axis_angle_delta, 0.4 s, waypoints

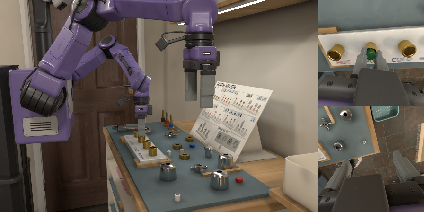R 466 -504 291, 0 0 -100, 0 -100 0, 94. L 409 9 78, 0 1 -100, -18 -98 0, 20. Base. Camera 226 -1140 395, 22 96 -17, 98 -22 -1

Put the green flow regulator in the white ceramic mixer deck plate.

right position: 0.0 0.0 0.0
left position: 0.0 0.0 0.0; rotation: -0.04 0.00 -1.00 0.5; gripper: 3.3
base: 0.0 0.0 0.0
